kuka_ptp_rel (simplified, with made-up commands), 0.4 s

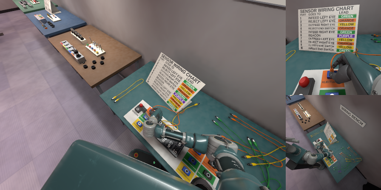R joints 37 22 -97 105 -19 -89 153, 434 54 56, 47 43 -77, 72 -69 6, 2, tips 14 36 124, 15 60 126, 7 45 62, -10 43 56, -22 42 51. Torso joints 881. Base. Head 19 56. Camera 120 21 729, 52 18 -83, 33 -94 0

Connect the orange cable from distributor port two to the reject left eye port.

PTP_REL {A1 0.03, A2 0.01, A3 0.05, A4 0.12, A5 0.05, A6 -0.08, A7 -0.09}
GRIP(10.5)
SET_thumb({thumb_x 0.1, thumb_y -12.6, thumb_z 1.8})
SET_index({index_x -0.7, index_y 11.7, index_z 0.9})
SET_middle({middle_x 0.0, middle_y -0.1, middle_z 2.0})
SET_ring({ring_x 0.4, ring_y -1.0, ring_z 1.5})
SET_little({little_x -0.3, little_y -1.0, little_z 0.9})
